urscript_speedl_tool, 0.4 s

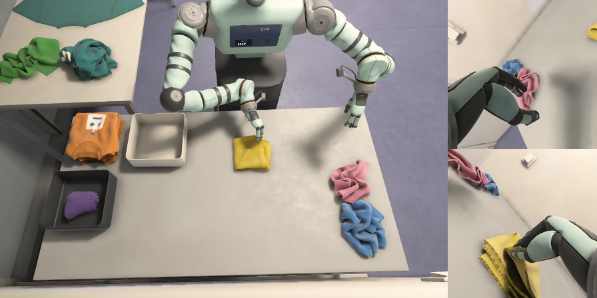R 113 981 507, 13 89 -45, 26 -47 -85, 0, tips 13 33 105, 16 42 105, 2 40 106. L 409 836 509, 0 100 9, 7 -9 99, 39, tips 13 -14 104, 18 -65 105, 3 -65 105. Base. Camera 1797, -3 91 42, 100 3 0

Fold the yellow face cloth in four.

speedl(in_tool([0.037, 0.014, 0.013, 0.05, 0.00, 0.00]), a=5) # right
rq_move(255) # right
set_thumb([0.000, 0.000, 0.000]) # right
set_index([0.000, 0.000, 0.000]) # right
set_middle([0.000, 0.000, 0.000]) # right
speedl(in_tool([0.000, 0.000, 0.000, 0.00, 0.00, 0.00]), a=5) # left
rq_move(132) # left
set_thumb([0.000, 0.000, 0.000]) # left
set_index([0.000, 0.000, 0.000]) # left
set_middle([0.000, 0.000, 0.000]) # left
set_base([0.000, 0.000, 0.000])
